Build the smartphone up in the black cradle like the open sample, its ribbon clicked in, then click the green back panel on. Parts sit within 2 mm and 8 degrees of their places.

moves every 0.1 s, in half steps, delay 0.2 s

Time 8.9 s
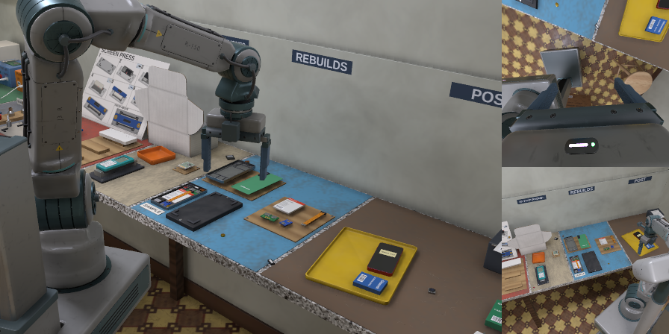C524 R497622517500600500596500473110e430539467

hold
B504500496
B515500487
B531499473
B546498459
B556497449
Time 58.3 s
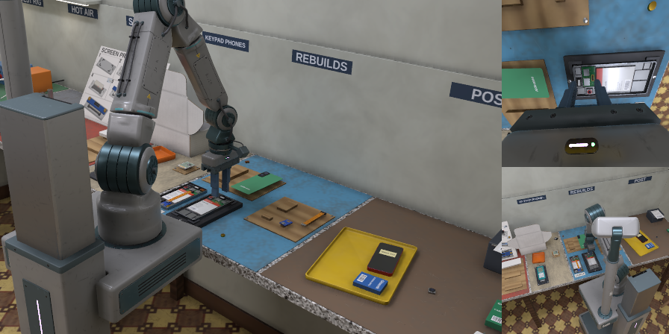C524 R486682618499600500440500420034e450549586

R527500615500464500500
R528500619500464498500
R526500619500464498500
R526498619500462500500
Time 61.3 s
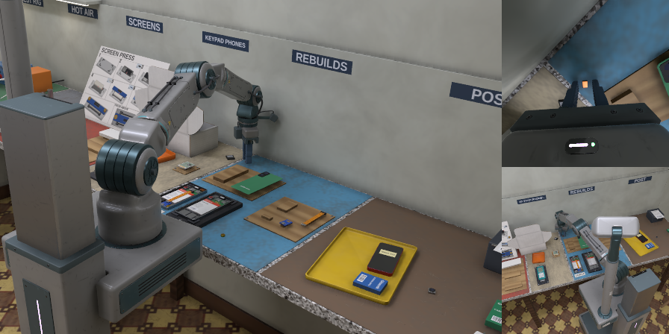C524 R505693696498600500524500403027e467602622

hold
R500500500500500500481
hold
hold
hold
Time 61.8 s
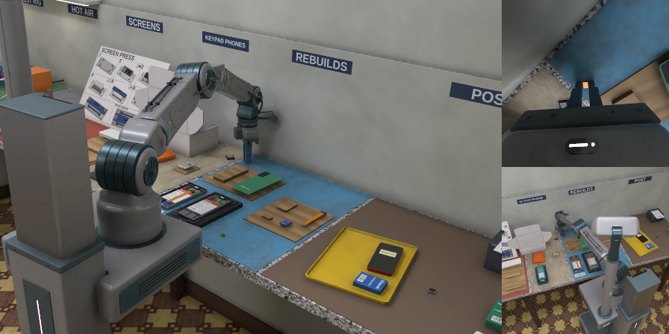C524 R505693696499600500524501403010e467602623

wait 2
R500484498
R499466494
R496446478500506500500
R494442458500514500500
R491452430500524500500
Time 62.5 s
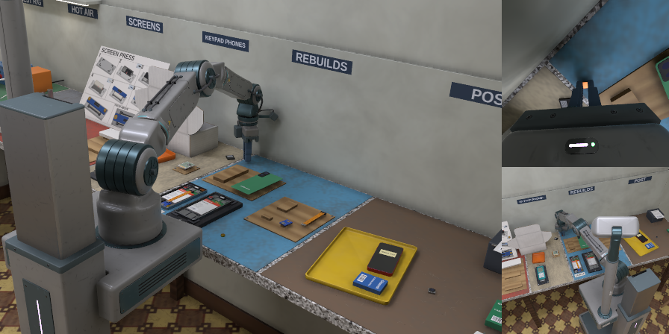C524 R505690696499600500524501403009e467600622

R489472406500532500500
R486490391500536500500
R483498387500538500500
R483500385500538500500
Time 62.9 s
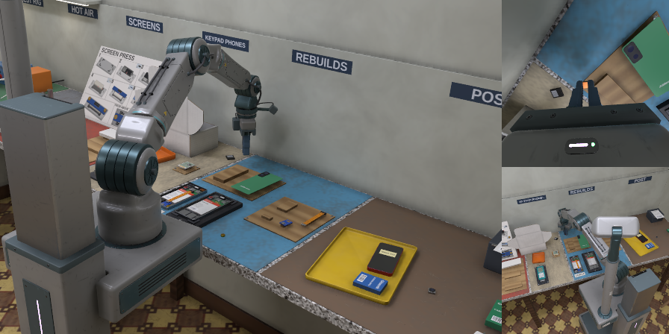C524 R502681681499600500507501400009e462577613

R483500385500538502500
R483500383498538502500
R483502383498538500500
R481502386498538500500
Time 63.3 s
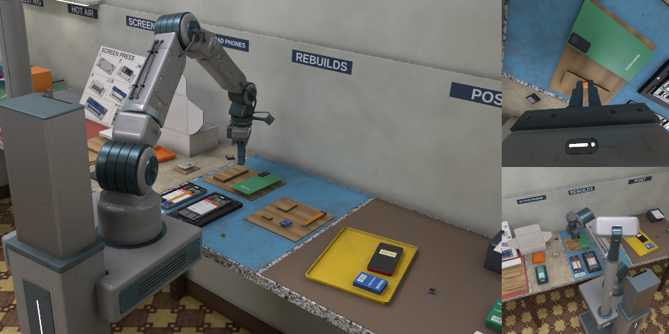C524 R499681661499600501484501401009e458566605

R481500386498538500500
R483500387498538500500
R482502389500538500500
R484504403500534500500
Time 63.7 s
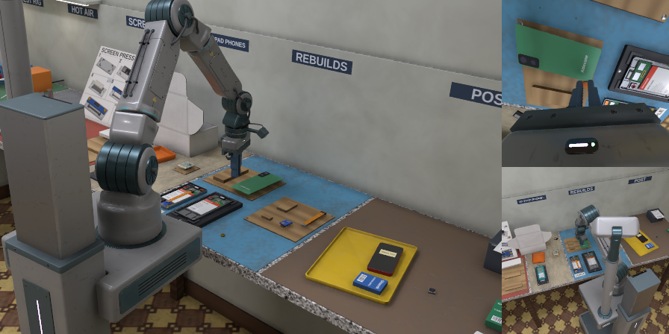C524 R495681635499600500456500410009e454554593

R487508419500526502500
R492520447498518502500
R496532468498510500500
R497530486
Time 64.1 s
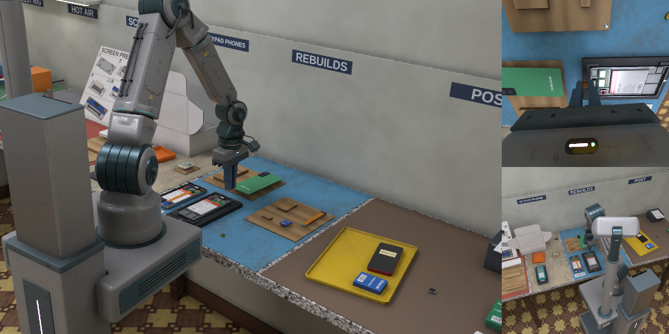C524 R492682617499600501438500422009e454549586

R499520496
R500510498500500500500
hold
hold
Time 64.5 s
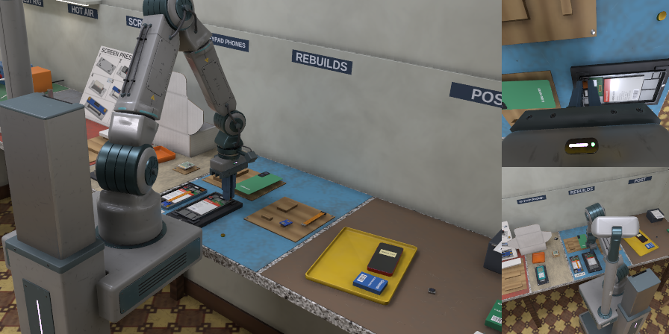C524 R491687614499600500435499424009e456551588

hold
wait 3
R500498500500500500521
hold
R500500500
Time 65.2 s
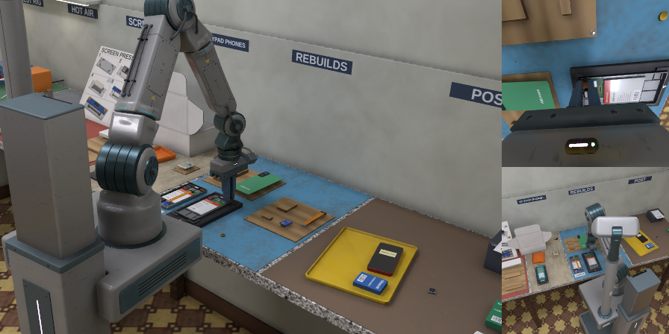C524 R491687614499600500435499424009e456551588

hold
hold
hold
R504484497
R511470492
